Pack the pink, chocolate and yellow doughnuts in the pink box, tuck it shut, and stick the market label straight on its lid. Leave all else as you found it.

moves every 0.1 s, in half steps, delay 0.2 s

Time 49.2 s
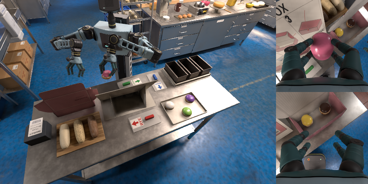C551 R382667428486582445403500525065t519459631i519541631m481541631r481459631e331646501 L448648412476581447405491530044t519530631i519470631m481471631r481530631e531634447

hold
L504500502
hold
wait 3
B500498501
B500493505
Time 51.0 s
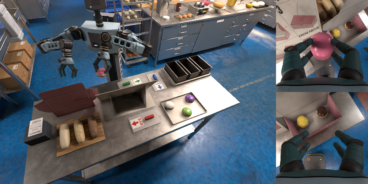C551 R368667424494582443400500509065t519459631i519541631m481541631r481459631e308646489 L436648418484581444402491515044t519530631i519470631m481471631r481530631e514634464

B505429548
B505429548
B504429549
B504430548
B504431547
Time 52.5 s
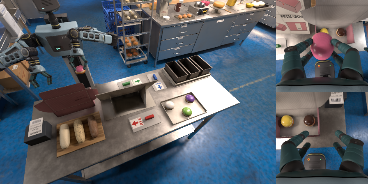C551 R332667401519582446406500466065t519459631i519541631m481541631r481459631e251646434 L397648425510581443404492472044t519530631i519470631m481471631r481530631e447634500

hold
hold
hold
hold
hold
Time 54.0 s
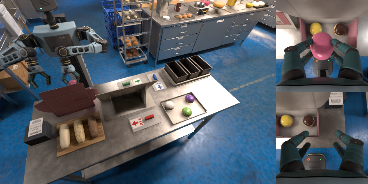C551 R332667400520582446406500465065t519459631i519541631m481541631r481459631e249646430 L382671406511592462406497465044t519530631i519470631m481471631r481530631e428639483

L471606457508498501500
L485612474
L494604489500500500500
L500590497
L501572502
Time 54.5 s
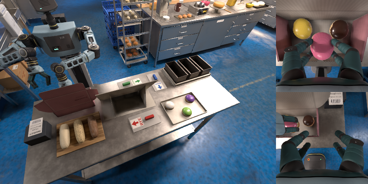C551 R331667400520582446406500465065t519459631i519541631m481541631r481459631e249646430 L374693396512595472407500463044t519530631i519470631m481471631r481530631e413645474

L501556502
L500534503
hold
hold
hold
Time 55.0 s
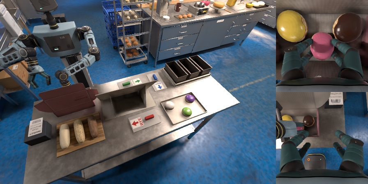C551 R332667400520582446406500465065t519459631i519541631m481541631r481459631e249646431 L374707395512595472407501463044t519530631i519470631m481471631r481530631e412652474

Li500501500m500501500
Lt500502500i500498500m500498500r500502500
Lt500507500i500493500m500493500r500507500
Lt500510500i500490500m500489500r500510500
Lt500508500i500491500r500509500
Lr500505500
hold
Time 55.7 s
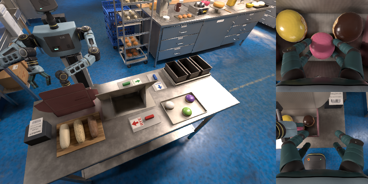C551 R332667400520582446406500465065t519459631i519541631m481541631r481459631e249646431 L374707395512595471407501463056t519537631i519465631m481465631r481536631e412652474

hold
L500494503
L499466508
L497430512
L496396518
L497380522500504500500
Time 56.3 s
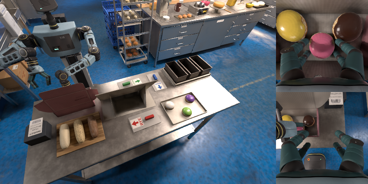C551 R332667400520582446406500465065t519459631i519541631m481541631r481459631e249646431 L374706396512595471407501463065t519541631i519459631m481459631r481540631e412652474

L512390534497512500500
L528408544497522500500
L539440546496526498500
L538464539497526500500
L525484526
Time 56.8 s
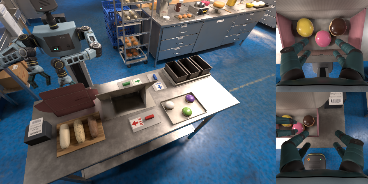C551 R331667400520582446406500465065t519459631i519541631m481541631r481459631e248646431 L375684401510594469405500469066t519541631i519459631m481459631r481540631e418643476

L513494513500508500500
hold
hold
hold
R501494494497488502500t500506500i500494500m500494500r500506500 L514490502498512497500t500494500i500505500m500506500r500495500
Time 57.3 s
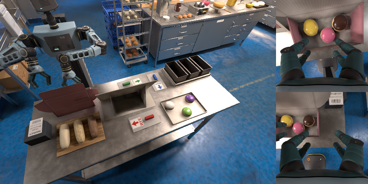C551 R332667400520582446406500465065t519459631i519541631m481541631r481459631e249646431 L380679405507594466402500480066t519541631i519459631m481459631r481540631e426642481

R502490483495476507500t500512500i500488500m500488500r500512500 L530482502495522494500t500488500i500511500m500512500r500489500
R502488473495466509500t500512500i500488500m500488500r500512500 L544474501495534491500t500488500i500511500m500512500r500489500
R504486469493460511500t500512500i500488500m500488500r500512500 L552470502494540489500t500488500i500512500m500512500r500488500
R504484466492456512500t500510500i500489500m500489500r500512500 L554468501494544489500t500489500i500512500m500512500r500488500
R503484465492456512500t500503499i500495499m500495499r500505499 L557466501491544489500t500495500i500506500m500506500r500494500
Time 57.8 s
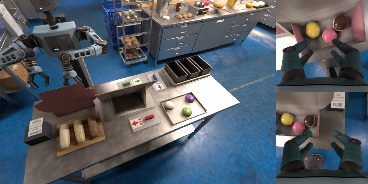C551 R332666398523582447411496455046t519470631i519532631m481532631r481468631e247646431 L384677405506593464400503490047t519531631i519467632m481468631r481532632e428641483

R504484466492454512500t500504500i500496500m500495500r500504500 L557466501491544489500t500496500i500506500m500505500r500494500
R501484466492454512500t500502500i500496499m500496499r500504499 L557468501493544488500t500497499i500506498m500505498r500494498
R501484466490454510500t500504500i500494499m500494499r500506499 L557468501493544488500t500499500i500502500m500501500r500498500
R503484465492456509500t500501500i500498500m500498500r500502500 L554468501493544488500i500501500m500501500
R503484465492456509500t500503499i500495499m500495499r500505499 L554468501491544489500
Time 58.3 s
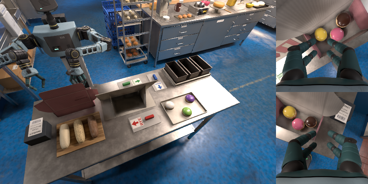C551 R333663390533582452431486429026t519479631i519522631m481521631r481478631e245644432 L395670405501591458403511523025t519520631i519479631m481479631r481521631e436639490

R503484465492456512500t500499501i500501501m500501501r500499501 L554468501491544489500
R503484465492456512500t500499501 L557468501493544488500
R504484466492456512500m500503501 L557466501493544488500
R504484466492454512500r500499500 L557466501493546488500
R503482465492454512500i500501500m500501500 L556466499491546489500
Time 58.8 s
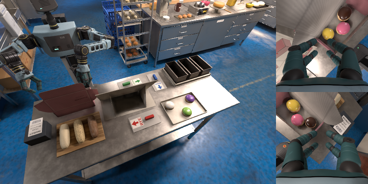C551 R334660382540582460460477411022t519480631i519519631m481518631r481481631e246643431 L407663404493588454417521552024t519520631i519480631m481480631r481521631e441638497

R503482465490454510500 L556468499491544489500
R503484465490456510500 L556470497491542489500
R503484465490456510500 L555478477494536489500
R505484461492458512500 L551486452495530491500
R513490446493462511500 L542496436
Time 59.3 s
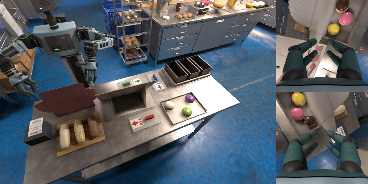C551 R335656374545584470494470405024t519480632i519520631m481520631r481480631e251641429 L419657403485586452441531574024t519520631i519480631m481480631r481521631e443636500

R524498430493470508500 L530502438498508497500
R530504428495482504500 L516504459
R530506438
R519504462 L500500497
hold
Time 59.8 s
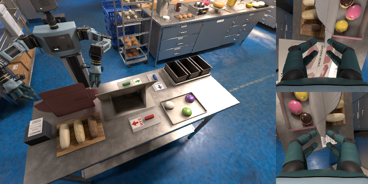C551 R338655362547586479521466408024t519480632i519520631m481520631r481480631e264637426 L428656392481586453453534581024t519520631i519480631m481480631r481521631e436634491

hold
R498500501
hold
R502504503 L497502502
R512522506 L492522499
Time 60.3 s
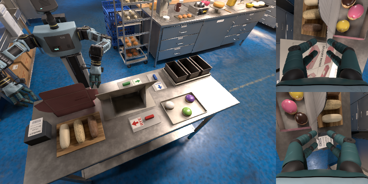C551 R340656357546586478521465409024t519480632i519520631m481520631r481480631e270636425 L428656391482586453453535581024t519520631i519480631m481480631r481521631e436634490

R520546509498500501500 L483546495
R524560511 L478562492
R523560510 L478562492
R515542509 L483542495
hold
